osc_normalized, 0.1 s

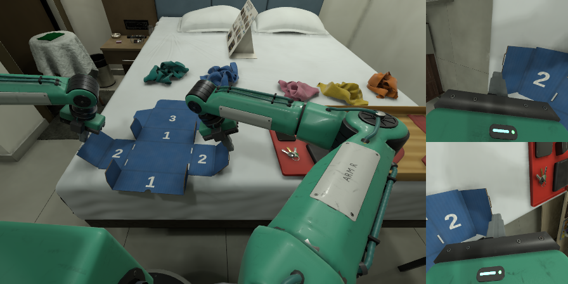R 551 -273 778, 0 -43 -90, -1 -90 43, 0. L 555 231 777, 1 43 -90, -1 -90 -43, 0. Base. Camera 99 -236 1262, 70 3 -72, 6 -100 2

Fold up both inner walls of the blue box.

[-0.003, -0.067, -0.135, 0.207, -0.004, 0.011, 1.00, 0.002, 0.064, -0.134, -0.212, 0.006, 0.004, 1.00, 0.000, 0.000, 0.000]
